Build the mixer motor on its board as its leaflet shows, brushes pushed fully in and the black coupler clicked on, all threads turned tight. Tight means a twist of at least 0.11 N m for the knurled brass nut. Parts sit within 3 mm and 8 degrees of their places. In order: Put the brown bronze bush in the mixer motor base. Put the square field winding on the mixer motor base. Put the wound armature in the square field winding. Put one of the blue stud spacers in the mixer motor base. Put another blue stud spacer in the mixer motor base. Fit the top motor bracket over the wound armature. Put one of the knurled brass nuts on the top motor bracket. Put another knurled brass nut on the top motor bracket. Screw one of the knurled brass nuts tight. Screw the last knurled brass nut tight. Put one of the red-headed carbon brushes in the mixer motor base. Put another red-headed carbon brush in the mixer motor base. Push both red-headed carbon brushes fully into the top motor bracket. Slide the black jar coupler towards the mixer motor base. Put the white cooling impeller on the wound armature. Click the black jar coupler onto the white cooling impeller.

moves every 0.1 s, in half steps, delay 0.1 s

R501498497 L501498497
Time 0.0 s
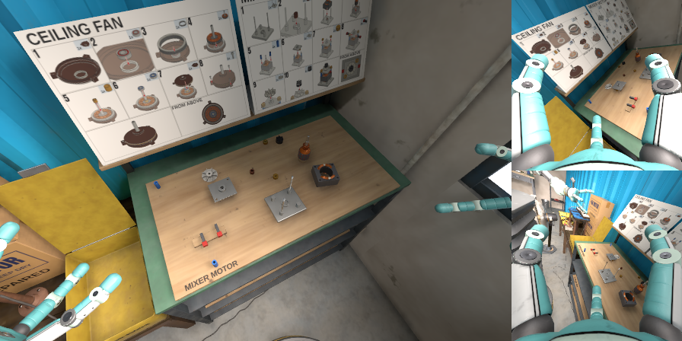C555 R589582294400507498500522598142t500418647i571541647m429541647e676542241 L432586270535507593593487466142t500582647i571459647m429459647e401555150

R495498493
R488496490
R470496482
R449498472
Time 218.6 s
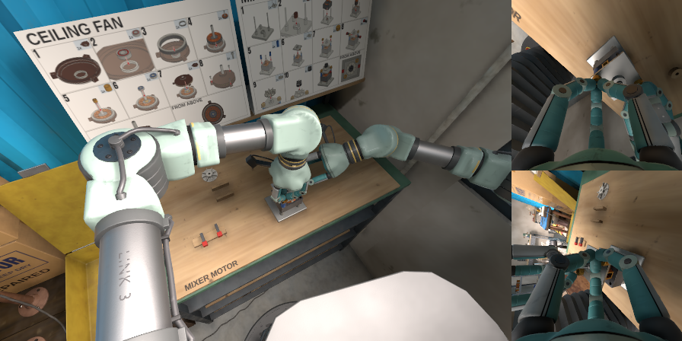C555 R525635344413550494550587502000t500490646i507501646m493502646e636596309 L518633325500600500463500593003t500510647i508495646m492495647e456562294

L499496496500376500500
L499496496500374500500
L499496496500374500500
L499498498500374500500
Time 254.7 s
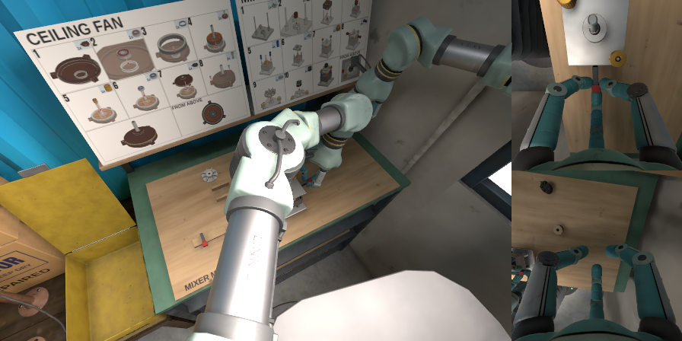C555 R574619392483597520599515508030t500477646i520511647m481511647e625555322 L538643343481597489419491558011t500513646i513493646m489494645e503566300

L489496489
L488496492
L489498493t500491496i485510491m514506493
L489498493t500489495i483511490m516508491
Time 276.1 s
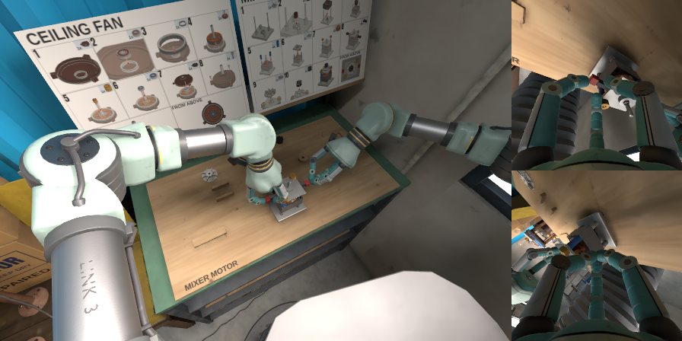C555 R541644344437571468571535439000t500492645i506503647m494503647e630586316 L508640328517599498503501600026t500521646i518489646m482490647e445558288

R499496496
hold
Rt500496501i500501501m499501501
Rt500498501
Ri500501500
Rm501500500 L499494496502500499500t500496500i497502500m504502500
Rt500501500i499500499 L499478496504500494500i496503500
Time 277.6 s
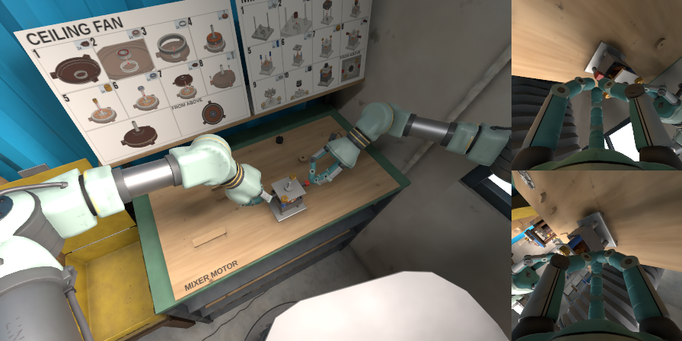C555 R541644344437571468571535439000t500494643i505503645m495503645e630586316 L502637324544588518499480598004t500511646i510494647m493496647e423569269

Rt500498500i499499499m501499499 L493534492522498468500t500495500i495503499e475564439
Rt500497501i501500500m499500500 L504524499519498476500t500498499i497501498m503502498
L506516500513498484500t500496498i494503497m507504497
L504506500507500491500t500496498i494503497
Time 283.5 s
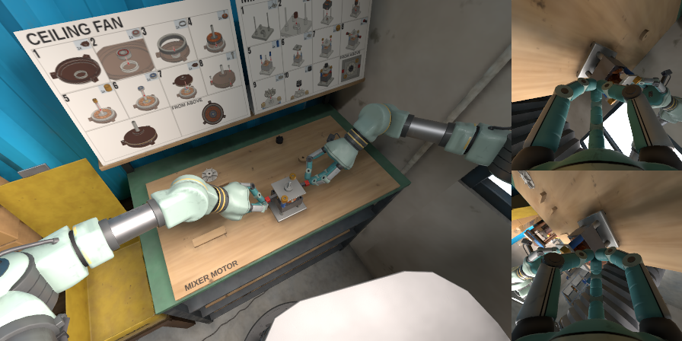C555 R540644344437571468571535439003t500486644i509501644m495502643e629586316 L503645325563571532492465593000t500507645i507497647m495496647e418584257

R482498487t500524485i473485474m522484478 L527494509t500468473i460523453m540524452
R481498488t500532476i463481458m529479464 L530492510t500470475i460523454
R480498486t500530478i462484460m528480467 L532492511t500472477
R479498484t500528480i461485462m526479470 L532492511m538527453
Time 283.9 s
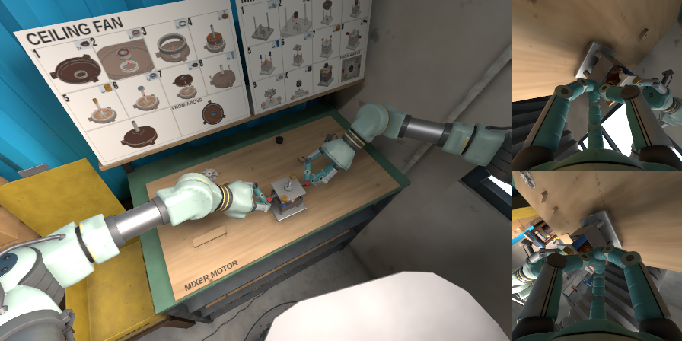C555 R538644343437571469571535439000t500494641i510495641m505503637e628586317 L505645326563571532492465593000t500501642i507496646m497493646e419584259

R480500482t500524482i460490465m520479474 L531494509
R483500483t500515489i469501476m510479485 L530494506t500472477i459524454
R481502479t500511492i471502480m507479488 L534494506t500472478
R481504477t500507495i472503481m504480490 L537494507m538528453
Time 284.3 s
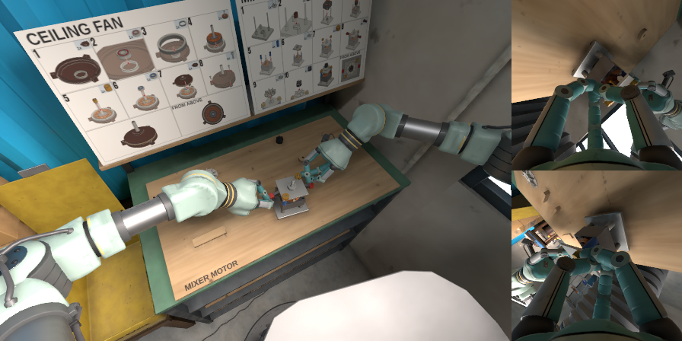C555 R535643343437571469570536439017t500509635i503481636m521506630e627586317 L507645327562571532492465593000t500501641i507496646m498493646e421584261

Rt500504497i472504482m501481493
R480506475t500501500i474506486m498483497
Rt500497502i478508490m495485501 Lt500475480
Rt500494504i482510495m491487504
Rt500491505i486513498m488489506
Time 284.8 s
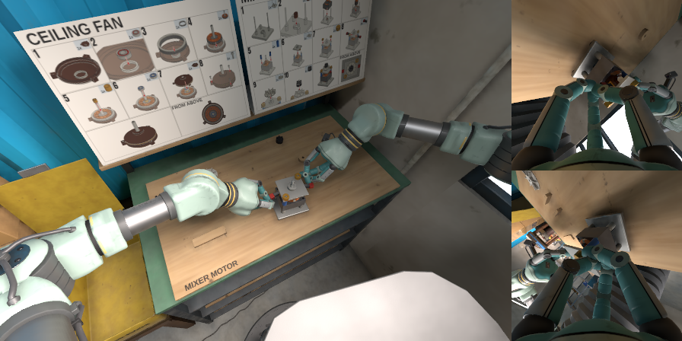C555 R535642343436571470570536438017t500509636i505482639m520506633e627586317 L507645328562572532492465593000t500499641i507495646m498492646e421584262

Rt500489507i489515501m485492509
R490506480t500488507i492517503m483494510 L525494503
R499506485 L518494502
R510506492m485495507 L510494498
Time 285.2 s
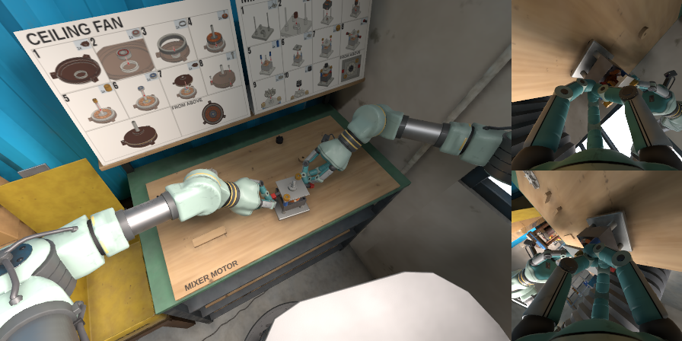C555 R535643342436571470570536438010t500503640i508483641m517503636e627586317 L508645327563571532492465593000t500499641i507495646m498492646e422584262

R519506499 L502494495
R527504505t500499503i484513501m490494506 L495494493t500474478
R531504508t500494505i495519505m481500510 L489494489t500473477
R531500508t500501502i483512499m492493505 L484496487
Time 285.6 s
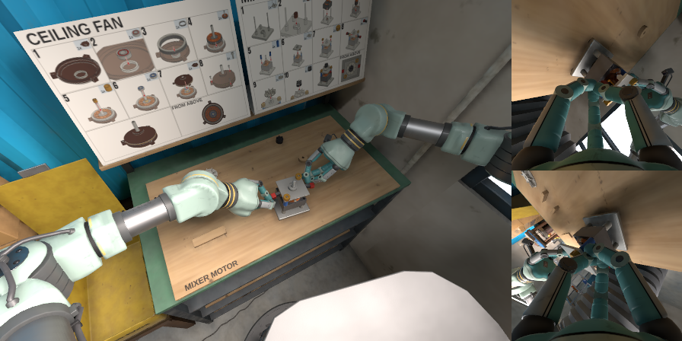C555 R538643343437571468571536439008t500502643i508484643m515503638e628586317 L508644327564570532492465593000t500501643i507496646m498493646e421585261

R527498509t500494504i493517503m484498509 L482498487
R523496510t500494503i495517502m482499508 L483498489
R521498509 L486498490i459523454m538528453
R515498507m483498507 L491498493t500477481i462521462m534525461
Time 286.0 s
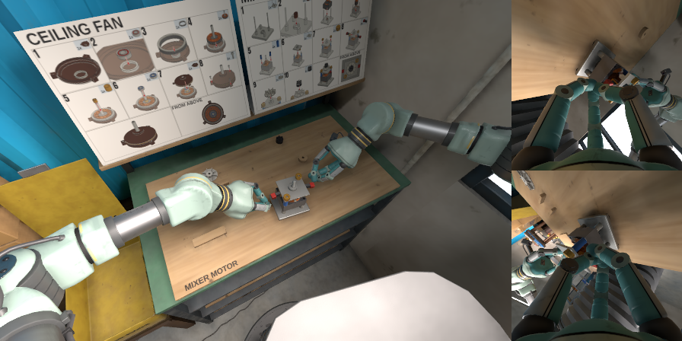C555 R543644345437571468571535439005t500502644i509487645m514504639e630586316 L504644325564570532492464593000t500501643i507496646m498492646e419584258

R510498503 L496498495t500482485i468518470m529522470
Ri494514502 Lt500487490i474514479m523518479
R501496497 Lt500493495i481509487m516513487
Lt500498498i489504494m509508494
Ri494513502 Lt500503501i496499499m502503499
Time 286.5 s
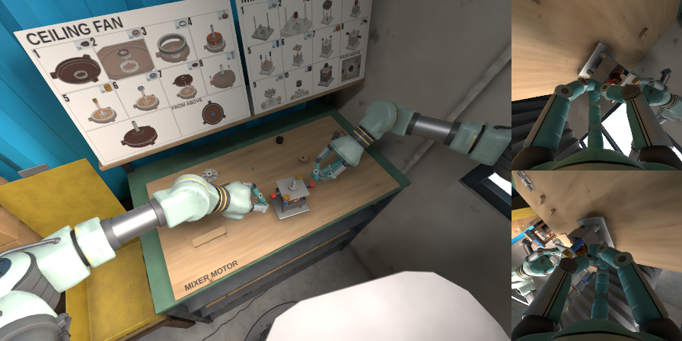C555 R544644346437571468571535439004t500501644i510488645m513505639e631586316 L503644325564570532492465593000t500504643i508497647m497494646e418584257

Rm483498507 Lt500503500
Li496499498m502503498
hold
Ri494512501m484498507
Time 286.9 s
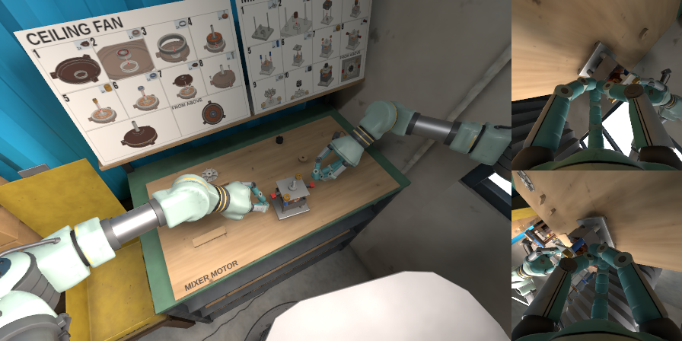C555 R544644346437571468571535439003t500500644i511489646m512505639e631586316 L503644325564570532492465593000t500508644i508496647m495495647e418584257

Ri494511501 Lt500505502i498498501m499500501
Rm484498507 Lt500504502
hold
Rm484499507 Lt500500501
Ri494510501 Lt500499501
Lt500498500m502500499
Lt500497500
Lt500497500i498500499
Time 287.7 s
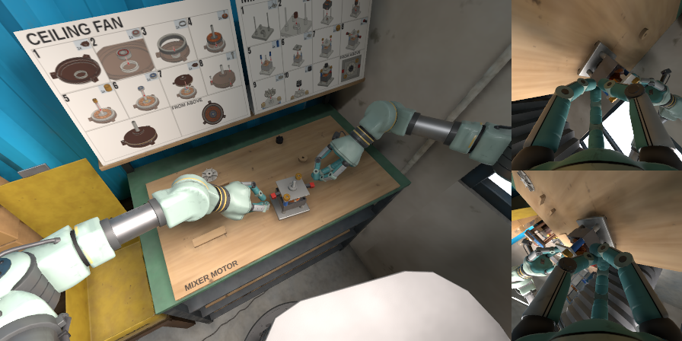C555 R544644346437571468571535439002t500500645i511490646m510506639e631586316 L503644325564570532492465593003t500511646i508495648m493494648e418584257

Lt500497501i498500500
Rt500497502 Lt500497501
Rt500498501i493509500m486497506 Lt500500499i497500499m503501499
Ri492508500m487497506 Lt500485490i478511484m522512484
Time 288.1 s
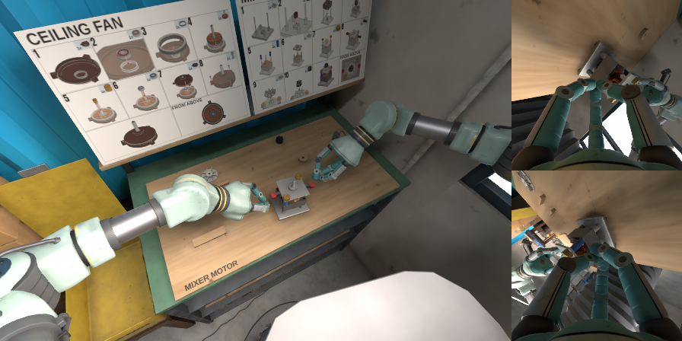C555 R544644346437571468571535439002t500499645i511491646m509506639e631586316 L503644325564570532492465593001t500507647i508494649m494493648e418584257

Lt500472479i464520464m536520465
Ri491508499m488496505 Lt500471478i463520460m537520460
Lt500478484i469517471m531517471
Lt500485490i476513480m524514480
Rt500499501 Lt500492495i483509488m516510488
Ri491508499 Lt500498498i491505494m508506494
Lt500502500i497502498m502503498
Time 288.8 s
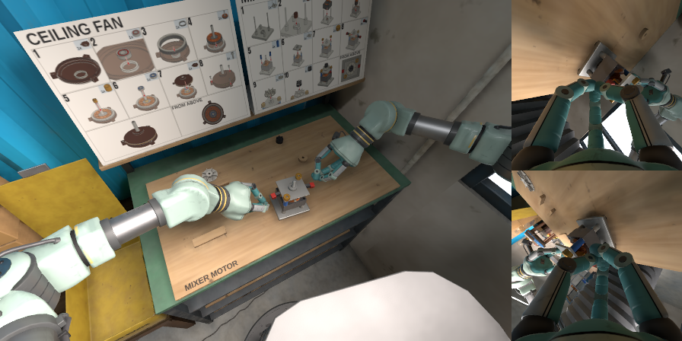C555 R544644346437571468571535439002t500499645i511490646m509506639e631586316 L503644325564570532492465593000t500504644i506495647m496494647e418584257

Rt500498500m488497505 Li497502498m502502498
hold
Rt500498501
Rt500499501i489507499m489496505
hold
Ri490507499 Lt500501501i501499501m499500501
Rt500498501i491508499m488497506
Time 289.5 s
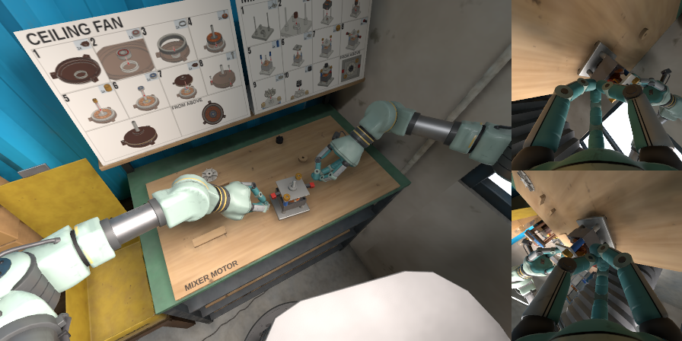C555 R544644346437571468571535439001t500499645i511490647m509506639e631586316 L503644325564570532492465593001t500508645i508495648m493494647e418584257

Lt500500501
Lt500499501i499500500m501501500
Lt500498500i498501499
Rm488497505 Lt500501499i498501498m501502498
Lt500486491i479512484m520512484
Lt500474480i466520466m534520466
Ri490508499 Lt500472479i465520464m534520464
Lt500479485i472517474m528517474
Lt500485490i478513482m521514482
Lt500492494i485508489m514509489
Lt500498498i493503496m506504496
Lt500502500i499500499m500501499
hold
